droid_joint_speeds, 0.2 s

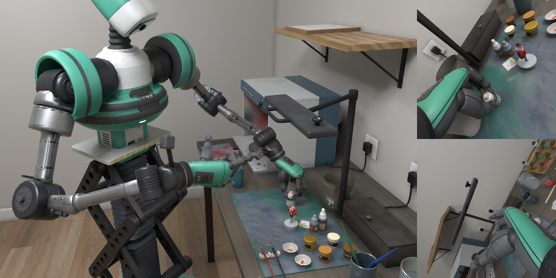R joints 10 32 -8 112 -75 50 -134, 451 -74 366, -19 97 15, 94 23 -26, 71, tips 15 -12 123, 15 105 124, 6 44 74, -10 40 66, -21 39 60. L joints -1 48 -19 106 21 -50 39, 452 307 48, 4 -2 -100, -100 -8 -3, 15, tips 17 -30 124, 25 -59 125, 6 -62 123, -10 -42 56, -22 -42 51. Torso joints 328. Camera 890 -748 708, -56 74 -37, 81 59 -4

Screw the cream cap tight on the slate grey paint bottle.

[-0.02, -0.03, -0.11, -0.01, -0.14, -0.06, -0.11, 0.30, 0.000, 0.000, 0.000, 0.000, -0.016, 0.005, 0.000, 0.000, 0.000, 0.000, 0.000, 0.000, 0.000, 0.000, 0.000, 0.03, 0.02, 0.00, 0.05, 0.04, -0.09, -0.01, 1.00, 0.000, 0.000, 0.000, 0.000, 0.000, 0.000, 0.000, 0.000, 0.000, 0.000, 0.000, 0.000, 0.000, 0.000, 0.000, 0.000]
